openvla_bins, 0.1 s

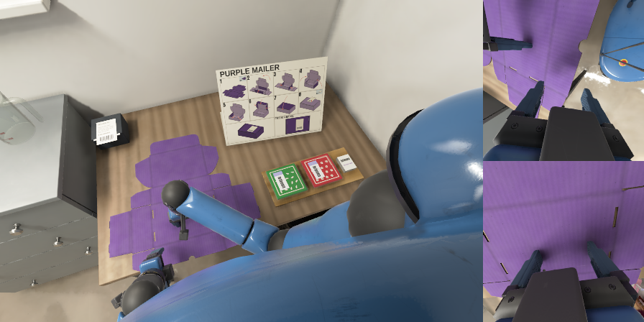R -175 199 814, 0 50 87, 95 -28 16, 90. L -243 319 716, -13 11 99, 29 96 -7, 75. Base. Camera 1599, 0 -50 -86

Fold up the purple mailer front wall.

128 128 128 128 128 128 244 128 128 128 128 128 128 203 128 128 128
